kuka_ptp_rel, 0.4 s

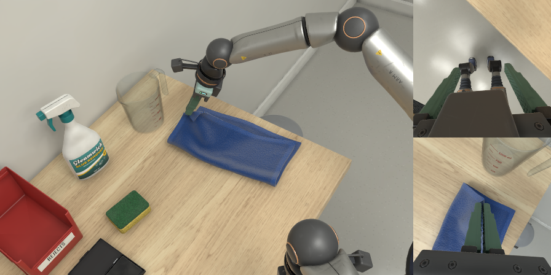R joints -42 128 9 64 -51 46 4, 538 -596 116, 39 -19 -90, -31 -95 6, 3. L joints 112 4 -94 81 -68 91 -103, 409 -43 171, 0 0 -100, 0 -100 0, 80. Torso joints 350. Camera 542 201 963, -3 -63 -77, -98 16 -9

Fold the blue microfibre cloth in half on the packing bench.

R: PTP_REL {A1 -0.36, A2 -0.61, A3 -8.28, A4 1.64, A5 -3.26, A6 -10.89, A7 15.58}
R: GRIP(5.1)
